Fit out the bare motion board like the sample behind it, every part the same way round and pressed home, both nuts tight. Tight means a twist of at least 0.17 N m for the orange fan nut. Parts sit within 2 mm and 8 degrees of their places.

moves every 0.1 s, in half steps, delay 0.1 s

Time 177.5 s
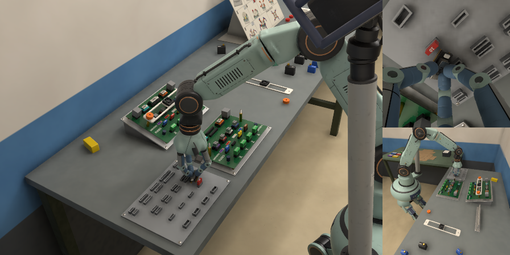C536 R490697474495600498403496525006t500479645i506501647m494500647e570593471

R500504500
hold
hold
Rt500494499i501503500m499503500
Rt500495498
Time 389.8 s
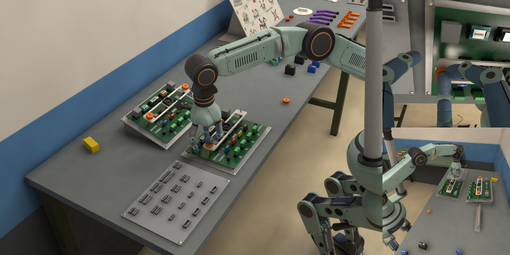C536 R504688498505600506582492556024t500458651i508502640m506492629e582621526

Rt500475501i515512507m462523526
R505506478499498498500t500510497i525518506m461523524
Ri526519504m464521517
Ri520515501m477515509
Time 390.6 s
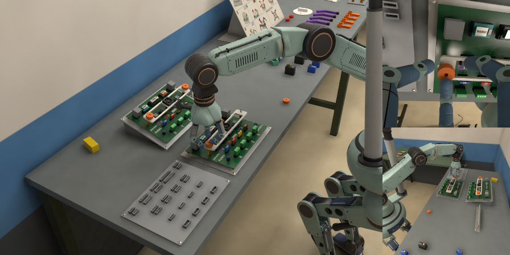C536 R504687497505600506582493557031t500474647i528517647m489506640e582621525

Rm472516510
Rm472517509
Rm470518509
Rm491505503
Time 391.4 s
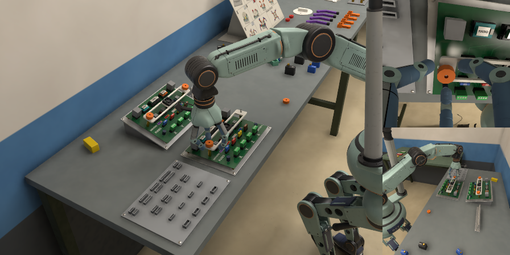C536 R505688496506600506582492557041t500474646i523513647m471517649e582622525

hold
hold
Rt500499500
R500500500500498500500
R500500500500494500500
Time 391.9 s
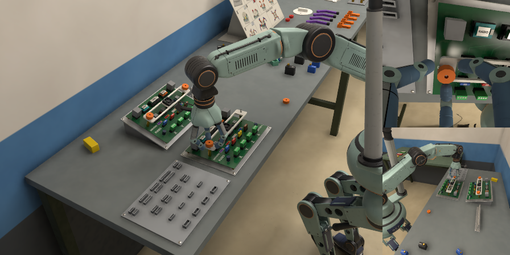C536 R505688496505600506582492557036t500474646i523513647m477513647e582622525

R500500500499484498500
R500500500497446497500
R500500500495408497500
R500500500493390495500
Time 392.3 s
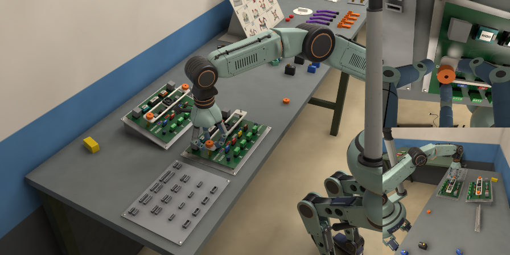C536 R505688497506600506569492572037t500473647i523513647m477513647e582622525

R500500500494386492500
R499502498494384492500
R499500498493386495500
R500498500493384495500
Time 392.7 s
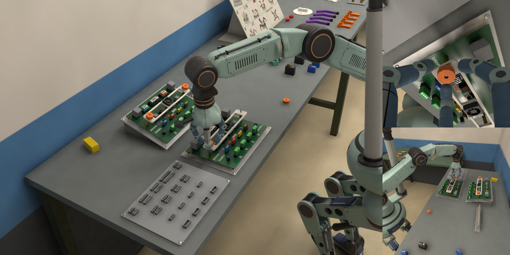C536 R504688496506600506491494599037t500473647i523513647m477513647e582622525

R501498502494386492500
R500500500494386492500
R500500500492384494500
R500500500493384495500
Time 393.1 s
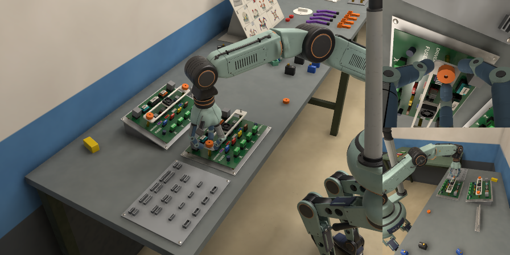C536 R505688496506600506418501557037t500473647i523513647m477513647e582622525

R500500500493386495500
R500500500495386494500
R500500500495386494500
R500500500494386492500
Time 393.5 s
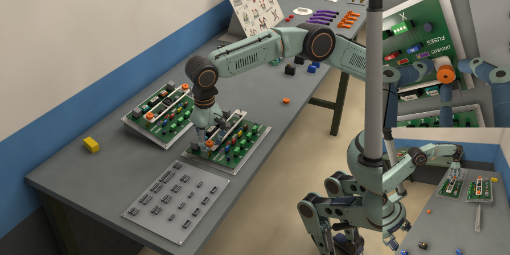C536 R505688496505600506404507474037t500473647i523513647m477513647e582621525

R500500500494386492500
R500500500493386495500
R500500500493384495500
R500500500494384492500
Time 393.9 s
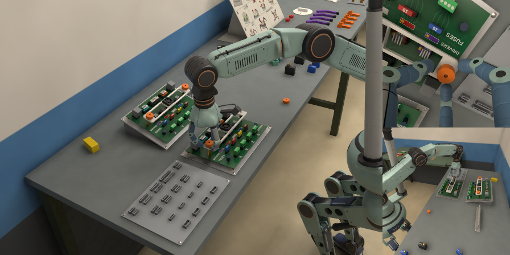C536 R505688496505600506457508410037t500473647i523513647m477513647e582622525

R500500500494386492500
R500500500493386495500
R500500500493386495500
R500500500493386495500
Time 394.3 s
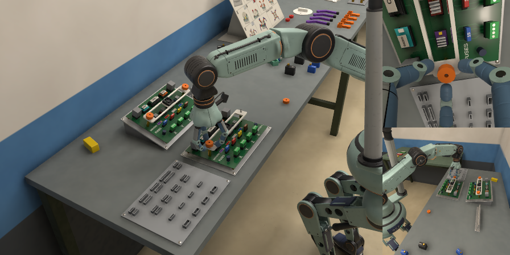C536 R505688496506600506542503409037t500473647i523513647m477513647e582622525

R500500500495386494500
R500498500495384494500
R500500500493392495500
R500500500495434497500
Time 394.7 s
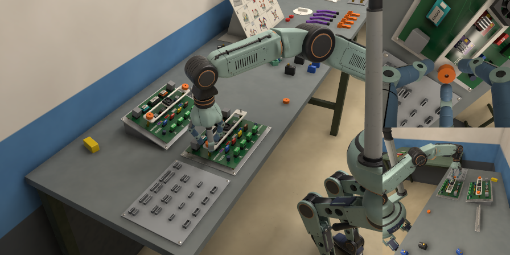C536 R505688496505600506596496474037t500473647i523513647m477513647e582622525

R500500500499478498500
hold
hold
Rt500505500i495497500m505497500
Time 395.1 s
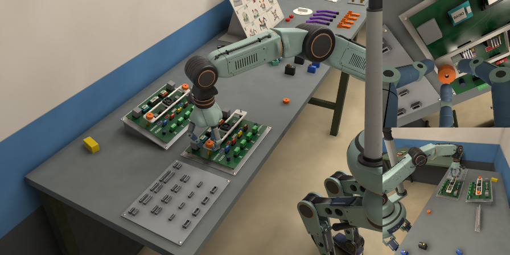C536 R505688496505600506600494503037t500473647i523513647m477513647e582622525

R500500500500502500500
Rt500505500m505497500
R500500500500504500500t500505500i495497500m505497500
R500500500500510500500t500505500i495497500m505497500
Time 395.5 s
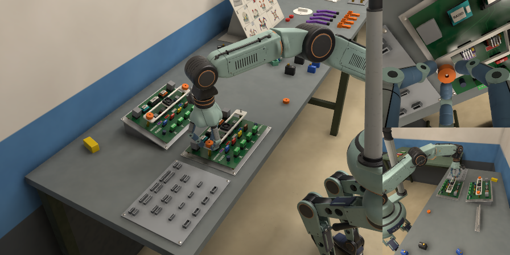C536 R505688496506600506600494502027t500478647i519511647m482511647e582622525

R500500500501522502500t500505500i495497500m505497500
R500500500504558505500t500501500i498499499m502499499
R500500500507594505500t500509495i486493492m514492492
R500502500507610505500t500519490i474488483m524484483
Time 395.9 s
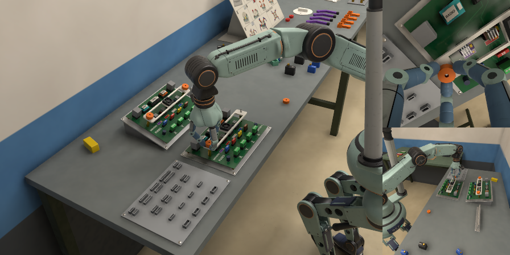C536 R505688496505600506598496479021t500481647i517508648m485510648e582621525

R500500500505614506500t500526484i466485475m531478474
R500498500505614506500m527476476
R501498502507616505500i464492476m522474478
R502496499508616506500i464497478m519470478
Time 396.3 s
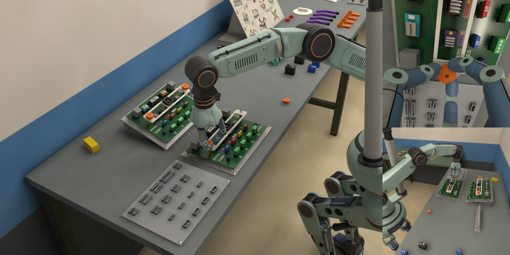C536 R504689496505600506550502414018t500484645i517500645m493515645e582622525

R500496497508616506500i465501480m516466478
R497494497506614508500t501523486i468506483m514463479
R495494497505614506500t500522487i473499483m517473481
R490492498505616509500
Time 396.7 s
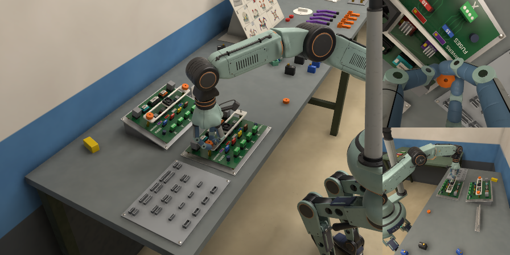C536 R506689497506600507467508406014t500486644i509491640m502518641e582621525

R490490498506614508500t500523487i476501485m511474485
R492490499506614508500
R490492498505616509500m500483495
R490492498505614509500
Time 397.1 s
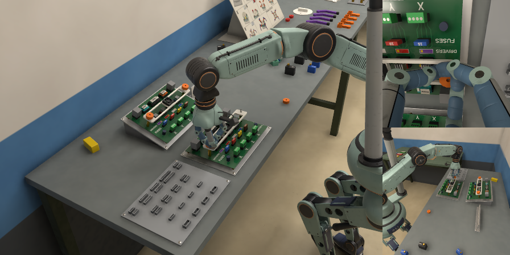C536 R506689497506600507407508465013t500488644i507488639m515507632e582621525

R488494502506614508500t500522488i475501485m502486495
R488496505506614508500t500523487i474501484
R491500505506614508500t500524486i472500483m505485493
R489500506506616508500t500525485i471499481m507485491
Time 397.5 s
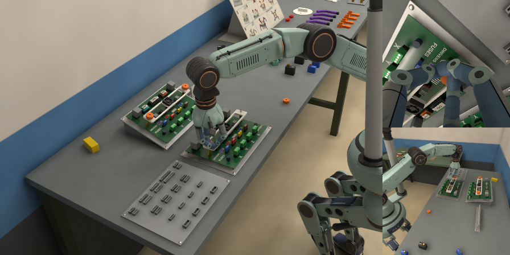C536 R506688496506600506412502548009t500489645i508489641m512504634e582621525

R487500506506614508500
R487502506506614508500t500524485m507486491
R486502509506616508500
R489502512508614506500
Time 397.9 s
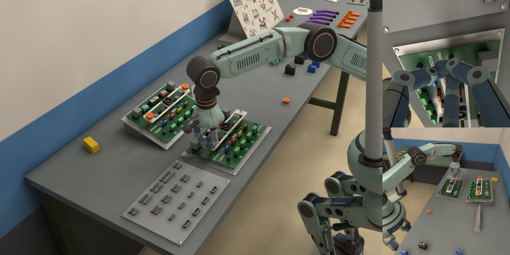C536 R506688495506600506479496598009t500491645i509487641m513502634e582621525

R487502513508616506500t500524484
R489504515509616508500
R491502518508608506500
R494502521505566503500t500521486i469502481
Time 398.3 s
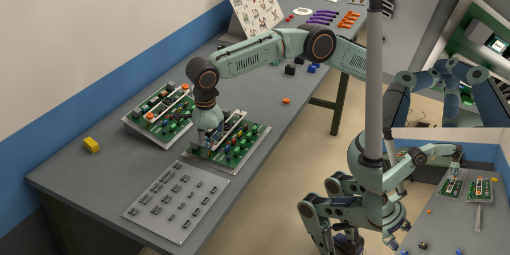C536 R505688493506600505561492579008t500494644i509485641m514501634e582622524

R495500525504526502500
R496500527503506500500
hold
Rt500517487i470502480m507490491
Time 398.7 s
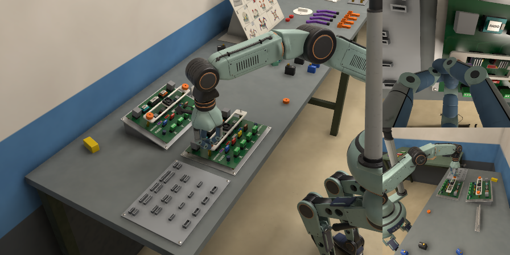C536 R505688493505600505582493557007t500497644i509484641m513500634e582622524

Rt500510492i477506487m498495499
Rt500493499i495516498m480505508
Rt500479503i511525504m467513512
Rt500476503i513526505m465514513
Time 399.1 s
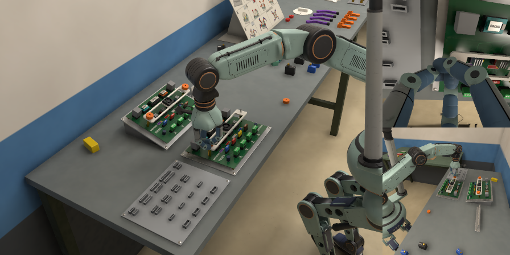C536 R505688493505600505581493558007t500496644i511484641m512500634e582622524

Rt500479503i514527508m464517513
Rt500472505i494512500m494504503
Rt500464504i484497493m504501500
Rt500472502i482492491m506499499
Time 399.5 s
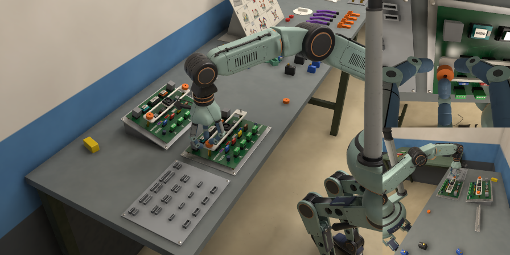C536 R504687497505600505582493557028t500468648i521509646m489504639e582621526

Ri481490493m511495499
Rt500492498i486493497m506498502
Rt500490498i492497501m501502506
Ri493498499m501502503
